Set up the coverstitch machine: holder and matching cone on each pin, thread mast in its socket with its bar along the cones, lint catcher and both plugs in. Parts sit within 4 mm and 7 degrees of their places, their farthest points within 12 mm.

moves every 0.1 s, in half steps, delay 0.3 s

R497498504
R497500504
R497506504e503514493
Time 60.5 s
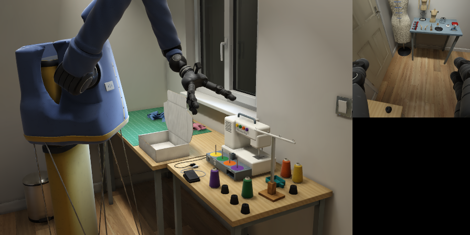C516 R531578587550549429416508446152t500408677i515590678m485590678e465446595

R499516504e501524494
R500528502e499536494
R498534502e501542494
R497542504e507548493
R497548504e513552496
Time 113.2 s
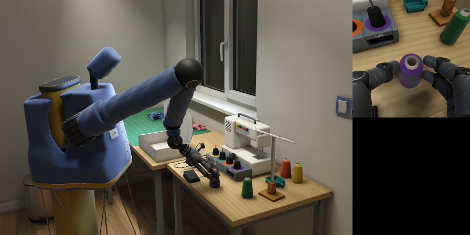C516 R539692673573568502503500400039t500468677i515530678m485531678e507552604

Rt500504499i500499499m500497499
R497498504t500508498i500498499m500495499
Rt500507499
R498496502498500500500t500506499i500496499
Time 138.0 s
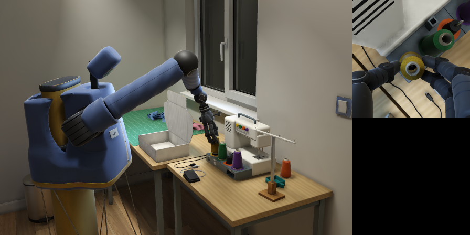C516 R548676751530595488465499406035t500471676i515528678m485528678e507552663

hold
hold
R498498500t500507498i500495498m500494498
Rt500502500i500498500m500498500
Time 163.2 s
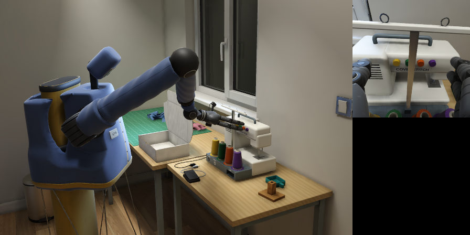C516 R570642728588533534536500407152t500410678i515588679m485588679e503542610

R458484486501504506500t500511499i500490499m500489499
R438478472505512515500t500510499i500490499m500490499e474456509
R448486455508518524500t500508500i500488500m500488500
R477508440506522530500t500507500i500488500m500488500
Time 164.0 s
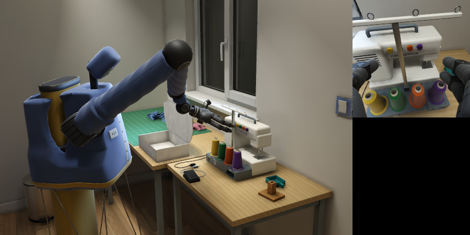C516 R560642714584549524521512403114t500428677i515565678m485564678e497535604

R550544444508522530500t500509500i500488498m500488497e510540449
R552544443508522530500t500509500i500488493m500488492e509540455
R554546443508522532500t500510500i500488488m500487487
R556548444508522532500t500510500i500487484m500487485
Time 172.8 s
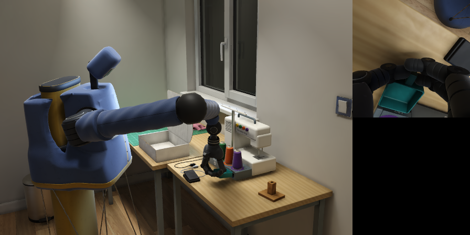C516 R537699680498600505430494571000t500488660i515498656m485516662e510582577

hold
hold
R500496502
hold
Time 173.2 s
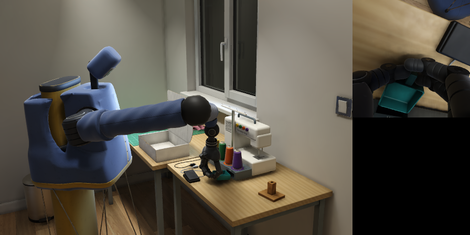C516 R536703685498600505436494577000t500488660i515498656m485516662e512584580

hold
R502498502
hold
hold
hold
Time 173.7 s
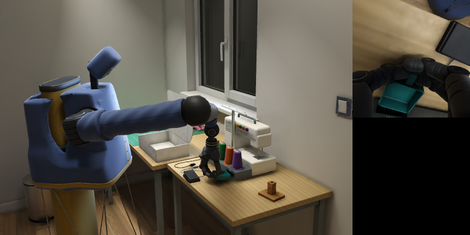C516 R536702685498600506436494576000t500488660i515498656m485516662e512584580

R500496502498502498500
R506498503
R507500505498502498500
R507500505
R507498505498500498500
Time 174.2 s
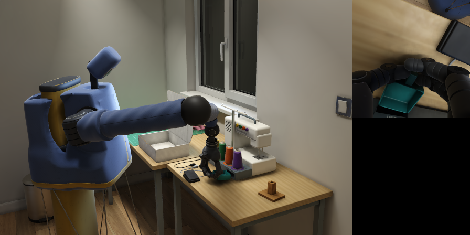C516 R537702685499600505436495577000t500488660i515498656m485516662e512584581

R503494507
R498490510t500522485m500472482
R498492510
R500496508
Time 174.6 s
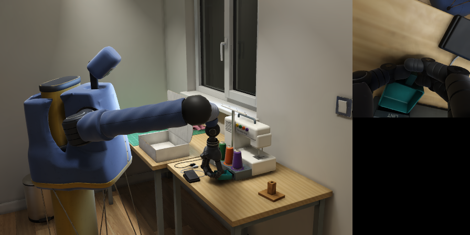C516 R538703685500600504437496577000t500488660i515498656m485516662e512584582

R503500507
R505502505500496498500
R508502502501494496500
R508502502501496494500
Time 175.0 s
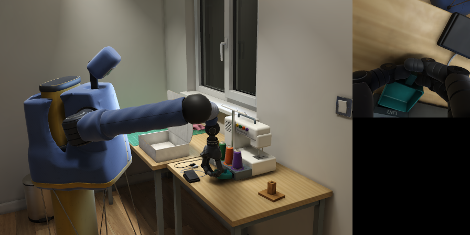C516 R539702687500600504437497577000t500488660i515498656m485516662e513583583

R510504502503496494500
R510504500503496496500
R508502500501496496500
hold
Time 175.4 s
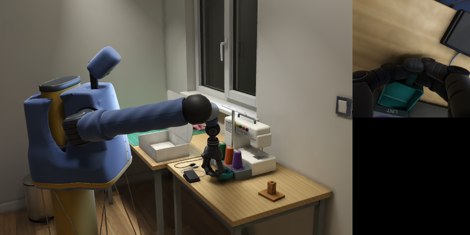C516 R540703687503600505435498576000t500488660i515498656m485516662e513584582

hold
hold
hold
R508502502503496496500m500471481
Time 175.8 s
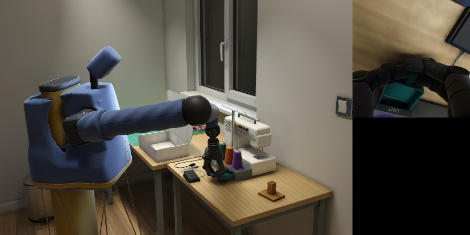C516 R542703686504600506433499575000t500488660i515498656m485516662e512584582

R518506501503492494500
R530508504503490493500
R539508510504492491500
R544504517503496493500e505508507
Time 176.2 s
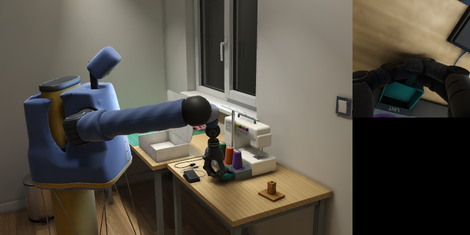C516 R543704686506600507431499573000t500488660i515498656m485516662e512585581

R545500521503500494500e507504516
R542496523503506494500
R535498519503510493500
R528498516504510491500
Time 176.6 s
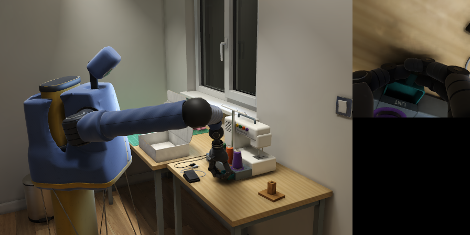C516 R552706689511599510429501570000t500488660i515498656m485516662e513586582

R522498512503510493500
hold
R505496505
R503496505
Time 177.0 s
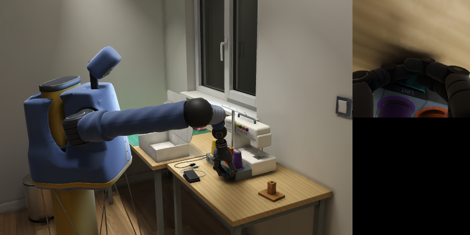C516 R558706692516598511434502575000t500488660i515498656m485516662e514588584

hold
Rt500516490i500493495m500477486
R500498502t500506497i500497498m500491496
R498498502t500499500i500501500m500501500
R496498501t500498500i500502500m500502500
Rt500496500i500504500m500504500
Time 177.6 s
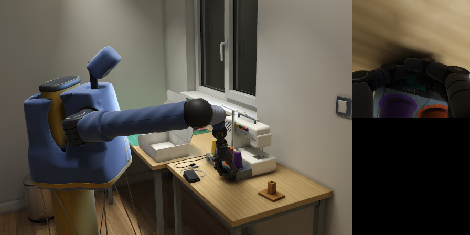C516 R558706692516598511434502575000t500488660i515498657m485516662e514588584

Rt500496500i500505500m500504500
Rt500490499i500519502m500510498
Ri500520503m500507498
Rm500502499
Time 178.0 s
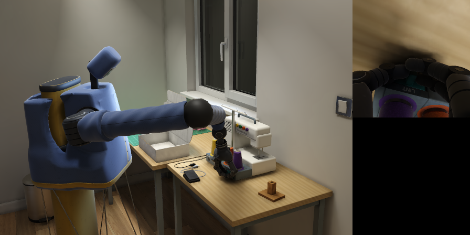C516 R558706692517598512435502576004t500484660i515501657m485520663e514588583

Rt500498499m500498499
Ri500504501
R498496502t500501500i500501501m500497500
R487492495t500501500
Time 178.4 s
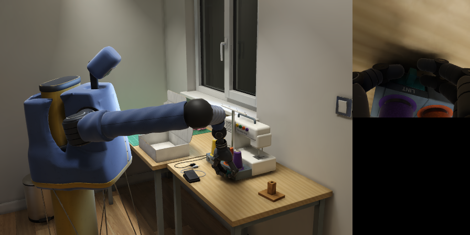C516 R558706692517598512435502576024t500476659i515520659m485525661e514588583

R470488496500502502500m500498500
R450480517501506506500
R436474545502510511500e507490526
R430474568502514513500e515490548
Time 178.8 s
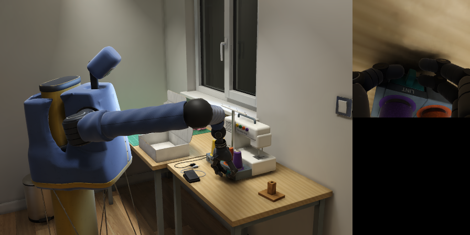C516 R555704691516598512435502576022t500477659i515522660m485522661e513587582

R429480582502514513500e521500561
R428490586502514513500e522508563
R431496584501514515500
R431504584501514515500
